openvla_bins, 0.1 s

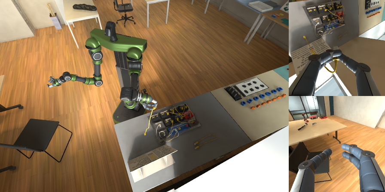R -1016 -136 1581, -91 4 41, 20 -83 52, 25, tips 0 -21 146, 12 20 147, -12 20 147. L 66 76 1049, 54 49 68, 84 -29 -46, 0, tips 0 9 144, 12 3 140, -12 -15 146. Base. Camera 1520, -1 -60 -80

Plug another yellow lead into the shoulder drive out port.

128 128 128 128 128 128 50 128 128 128 128 128 128 128 128 128 128 128 128 128 128 128 0 128 128 128 128 128 128 128 128 128 114 146 128
